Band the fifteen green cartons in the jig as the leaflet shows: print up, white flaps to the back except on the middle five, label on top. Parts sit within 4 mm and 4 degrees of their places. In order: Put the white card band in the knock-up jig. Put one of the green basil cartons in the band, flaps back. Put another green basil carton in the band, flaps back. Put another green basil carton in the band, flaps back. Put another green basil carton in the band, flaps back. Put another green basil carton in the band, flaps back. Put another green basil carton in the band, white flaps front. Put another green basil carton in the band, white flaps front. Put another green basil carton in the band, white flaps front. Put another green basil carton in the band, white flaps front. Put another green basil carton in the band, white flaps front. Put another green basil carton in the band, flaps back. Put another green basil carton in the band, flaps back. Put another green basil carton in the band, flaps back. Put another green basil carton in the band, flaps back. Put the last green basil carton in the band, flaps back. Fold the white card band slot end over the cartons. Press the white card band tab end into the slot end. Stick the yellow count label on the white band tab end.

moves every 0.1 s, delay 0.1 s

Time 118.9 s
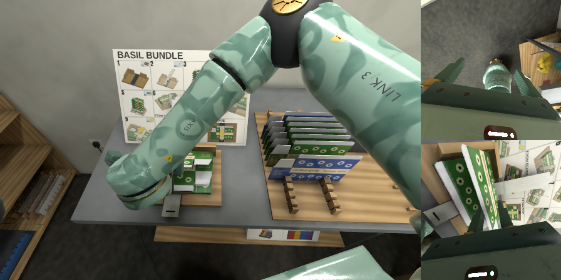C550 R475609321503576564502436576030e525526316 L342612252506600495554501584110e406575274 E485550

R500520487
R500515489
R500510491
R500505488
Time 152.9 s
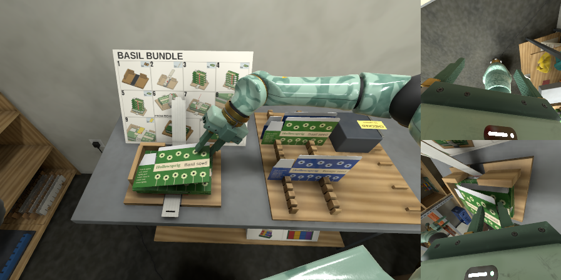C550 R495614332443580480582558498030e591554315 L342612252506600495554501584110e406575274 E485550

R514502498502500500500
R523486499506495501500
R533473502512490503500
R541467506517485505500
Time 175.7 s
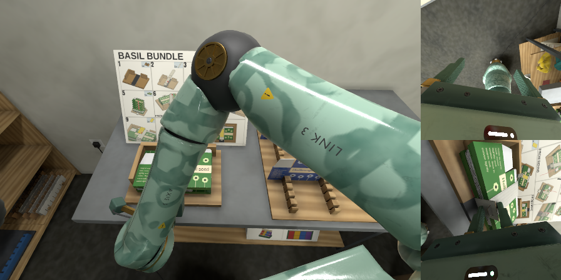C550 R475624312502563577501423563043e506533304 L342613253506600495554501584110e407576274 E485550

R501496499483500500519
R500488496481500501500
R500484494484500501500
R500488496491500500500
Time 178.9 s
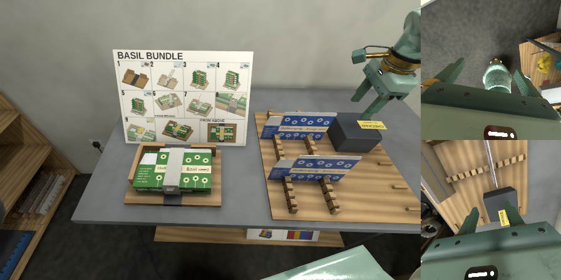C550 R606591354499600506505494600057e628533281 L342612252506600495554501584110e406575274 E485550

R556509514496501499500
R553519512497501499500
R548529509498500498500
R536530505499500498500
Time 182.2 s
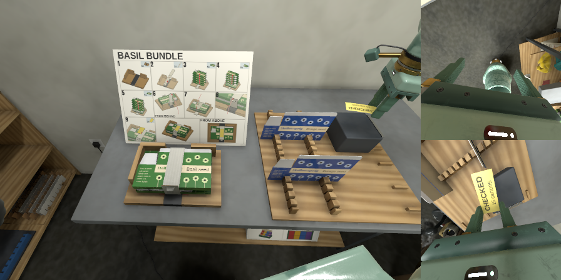C550 R611594352501600501534499594036e628534281 L342612252506600495554501584110e406575274 E485550

R442500479500514501500
R442500478500514501500
R442500478499514501500
R442500478499514501500e489491519
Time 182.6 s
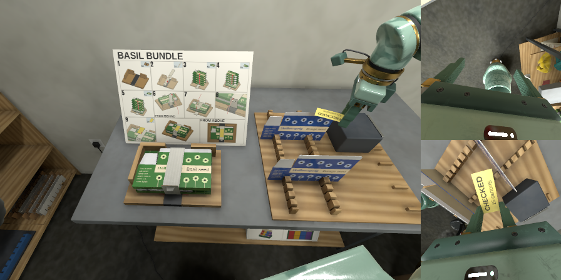C550 R586594343501600501553499585036e627534283 L342612252506600495554501584110e406575274 E485550

R442500479500514501500e484489523
R442500479500515501500e480491526
R441501479500515501500e475492531
R441502479499514501500e470492533
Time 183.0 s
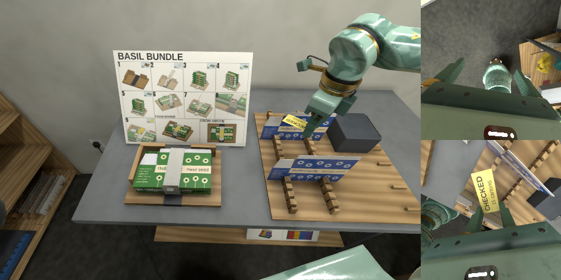C550 R561594334501600501571499571036e620530293 L342612253506600495554501584110e406576274 E485550

R441503480499515501500
R440505482500516501500
R439508486500517502500
R440511488500518502500
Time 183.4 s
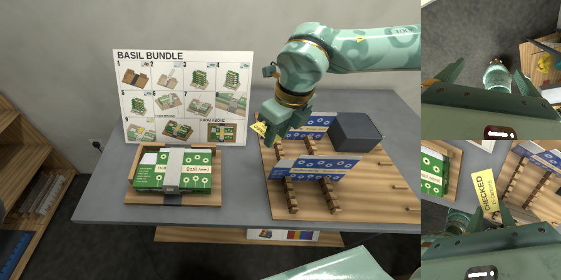C550 R536595326501600500585499553036e604527308 L342612252506600495554501584110e406575274 E485550

R440512489500519501500
R440513489500518501500
R439513489500518502500
R439513489499519502500
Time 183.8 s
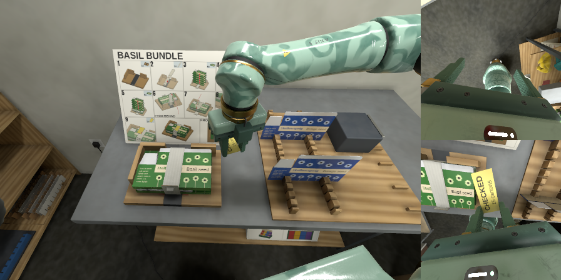C550 R511600322501600500596499528036e581531321 L342612252506600495554501584110e406575274 E485550

R441516491499517501500
R443521492500514501500
R450522493501511501500
R463521496500506501500
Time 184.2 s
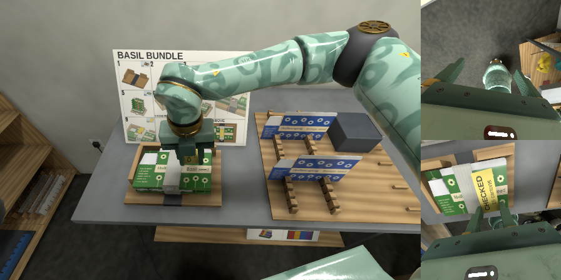C550 R485607318501600499600499503036e556539324 L342612252506600495554501584110e406575274 E485550

R479515498
R491507499500501501500
hold
hold
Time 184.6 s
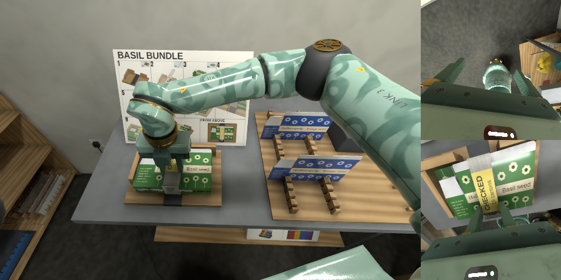C550 R475613317501600499600499497036e545544323 L342612252506600495554501584110e406575274 E485550

R500500499
R500502499
R500505499498500501500
R500508499496500501500
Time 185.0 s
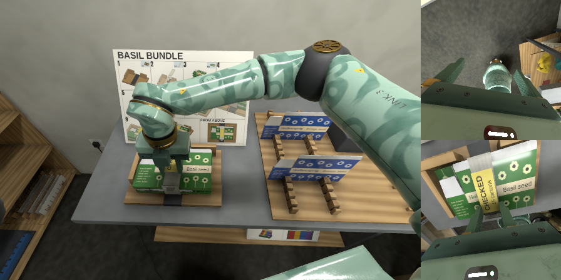C550 R474614317500600499600500497036e545545323 L342612252506600495554501584110e406575274 E485550

R501511499495500500500
R500512499495499500500
R500509499496499500500
R500505499498500500509
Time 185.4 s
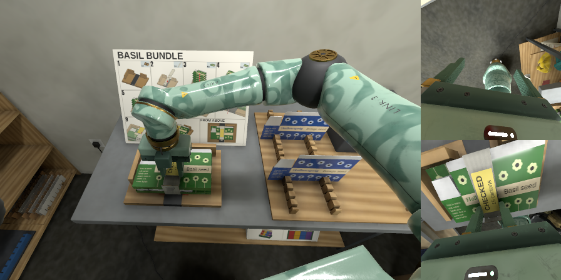C550 R474619317500600492600500498036e545549322 L342612252506600495554501584110e406575274 E485550

hold
R500500500500500500512
hold
hold
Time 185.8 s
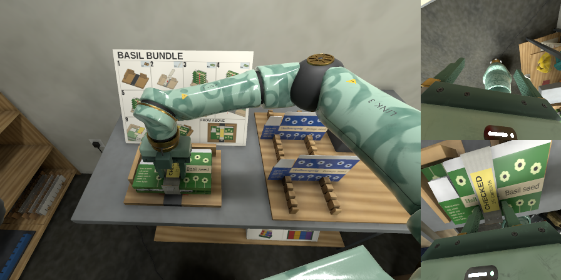C550 R474620317500600491600500498048e545549322 L342612252506600495554501584110e406575274 E485550

hold
R500497499
R500494499
R501493500
R501496500
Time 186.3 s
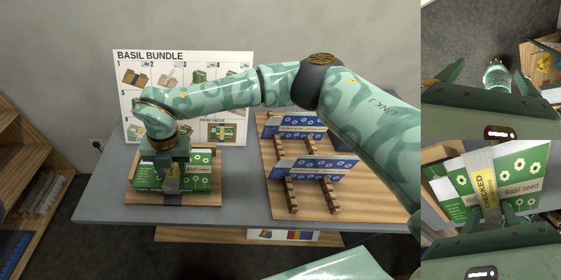C550 R474619317500600491600500498048e545549322 L342612252506600495554501584110e406575274 E485550

hold
hold
R500501501502500500465
R500501503505500500500
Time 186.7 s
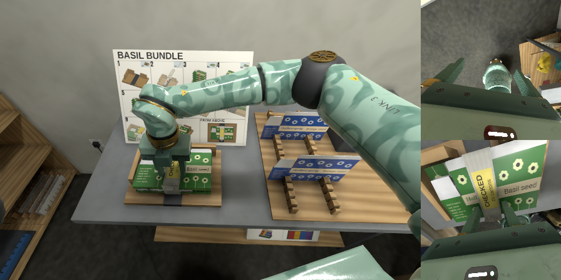C550 R474618317500600491600500498048e545548323 L342612252506600495554501584110e406575274 E485550

R500501504506500500500
R500502504505500500500
R500505502503500500500
R501508501
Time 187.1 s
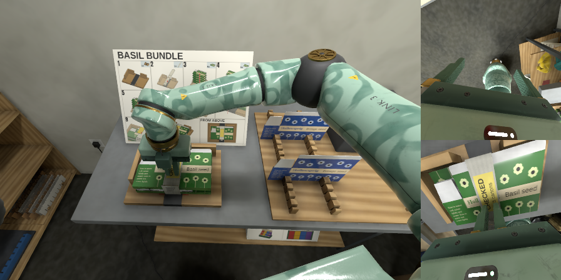C550 R474618319500600498600500498013e545547323 L342612252506600495554501584110e406575274 E485550

R501506500
hold
R501499500
R501495502
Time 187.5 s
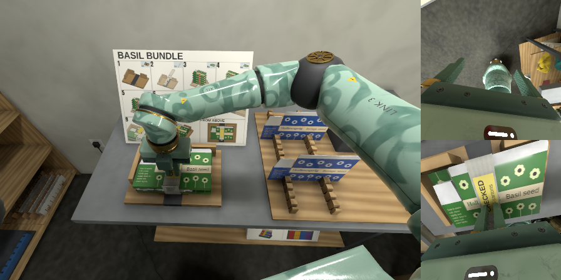C550 R474620319500600499600500498013e545548323 L342612252506600495554501584110e406575274 E485550

R501495512
R501498520
R500503515
R500507505
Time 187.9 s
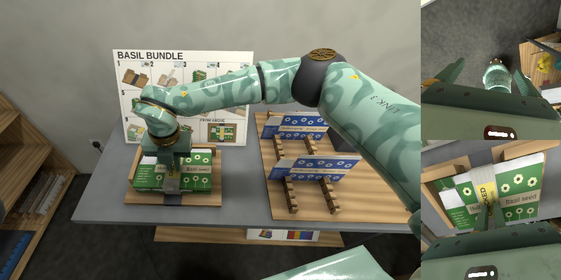C550 R475619324500600499600500498013e545547323 L342612252506600495554501584110e406575274 E485550

hold
hold
R501499499
R501496501
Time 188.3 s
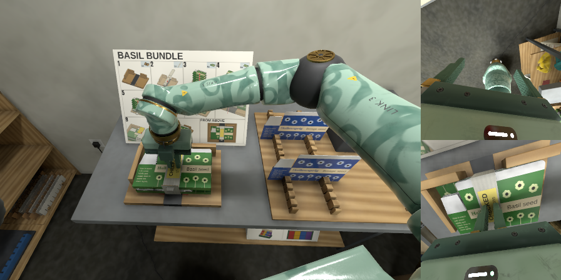C550 R474620325500600499600500498013e545548323 L342612252506600495554501584110e406575274 E485550

R501495512
R501497521
R500503515
R500507505
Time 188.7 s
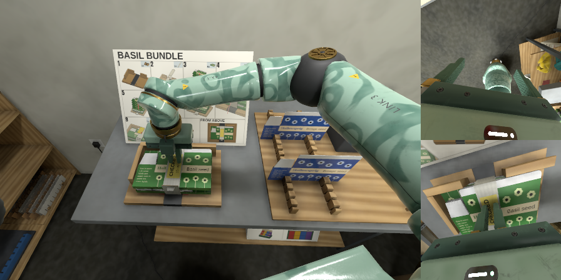C550 R475619330500600499600500498013e545547323 L342612252506600495554501584110e406575274 E485550

R500506500
hold
hold
R502492498
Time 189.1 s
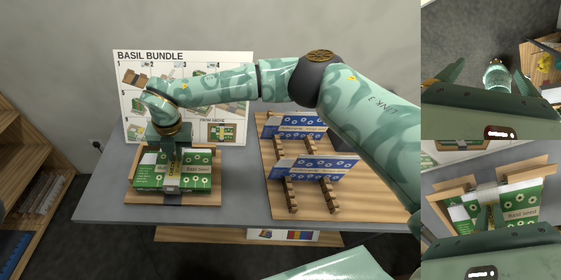C550 R474620332500600499600500498013e544548323 L342612252506600495554501584110e406575274 E485550

R506479496
R515469489
R524468480500500500540
R530469476500500500540
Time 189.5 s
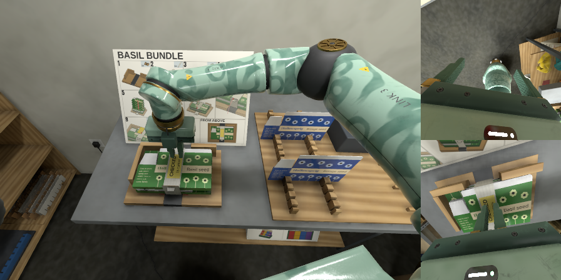C550 R478612329500600499600500498013e549543323 L342612252506600495554501584110e407575274 E485550

R532471476500500500540
R533472475499500499540
R533472474499500499540
R533472474500500499540
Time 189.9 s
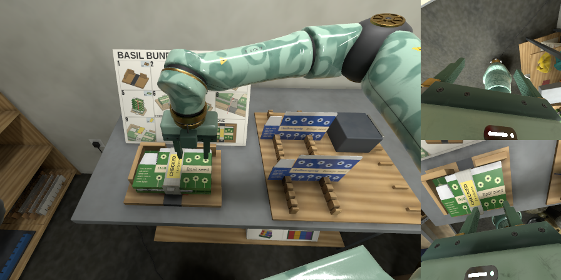C550 R491599319499600500600501498053e563535324 L342612252506600495554501584110e406575274 E485550

R532473475499500499540
R526478480499500500540
R519485486499500500522
R510492492499500499500
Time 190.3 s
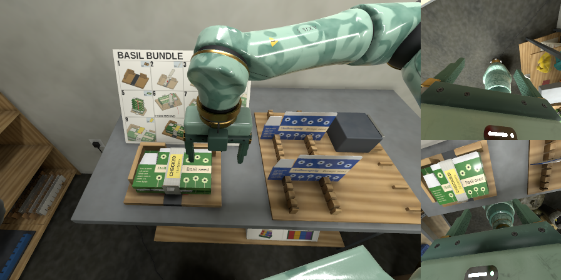C550 R505588308499600500600501498109e577528321 L342612252506600495554501584110e406575274 E485550

R504497497
hold
hold
hold
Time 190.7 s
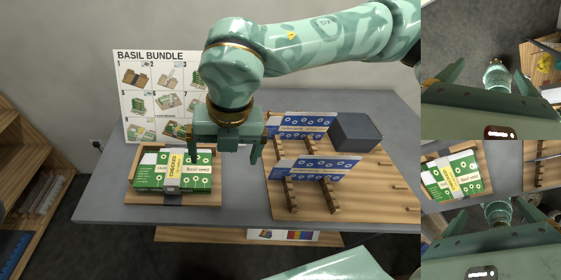C550 R507586307500600499600500498110e578527321 L342612252506600495554501584110e406575274 E485550

hold
hold
hold
hold
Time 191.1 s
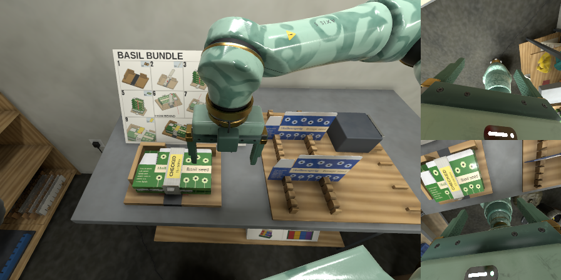C550 R507586307500600499600500498110e578527321 L342612252506600495554501584110e406575274 E485550

hold
hold
hold
hold
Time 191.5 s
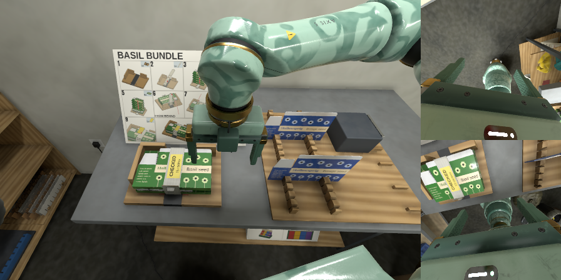C550 R507586307500600499600500498110e578527321 L342612252506600495554501584110e406575274 E485550

done
